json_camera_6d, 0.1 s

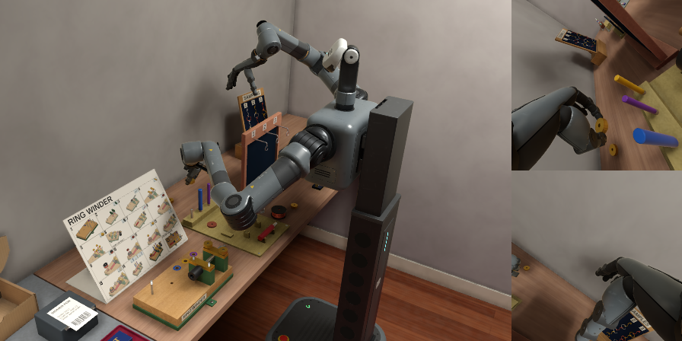R -53 -318 1962, -4 88 47, -85 -27 44, 96, tips 17 -13 122, 29 106 123, 6 107 125, -18 107 121. L -251 33 1924, -37 73 58, -26 52 -82, 11, tips 15 -27 123, 25 -64 124, 6 -45 63, -14 -42 57. Base. Camera 1069, 4 -88 -47
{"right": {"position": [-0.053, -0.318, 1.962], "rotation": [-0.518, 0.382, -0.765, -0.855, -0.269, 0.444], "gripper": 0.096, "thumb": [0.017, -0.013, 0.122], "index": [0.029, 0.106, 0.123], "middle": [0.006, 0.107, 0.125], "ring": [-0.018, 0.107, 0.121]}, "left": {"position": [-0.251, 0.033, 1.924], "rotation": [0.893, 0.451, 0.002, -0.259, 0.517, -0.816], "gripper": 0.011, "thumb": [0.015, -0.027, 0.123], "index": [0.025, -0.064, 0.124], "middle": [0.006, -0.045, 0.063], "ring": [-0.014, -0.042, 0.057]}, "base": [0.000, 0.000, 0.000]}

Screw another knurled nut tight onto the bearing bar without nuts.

{"right": {"position": [-0.053, -0.318, 1.962], "rotation": [-0.518, 0.383, -0.765, -0.854, -0.270, 0.444], "gripper": 0.096, "thumb": [0.017, -0.013, 0.122], "index": [0.029, 0.106, 0.124], "middle": [0.006, 0.107, 0.125], "ring": [-0.018, 0.107, 0.121]}, "left": {"position": [-0.259, 0.041, 1.871], "rotation": [0.910, 0.410, 0.067, -0.174, 0.524, -0.834], "gripper": 0.000, "thumb": [0.018, -0.042, 0.119], "index": [0.024, -0.050, 0.119], "middle": [0.006, -0.045, 0.063], "ring": [-0.013, -0.043, 0.057]}, "base": [0.000, 0.000, 0.000]}
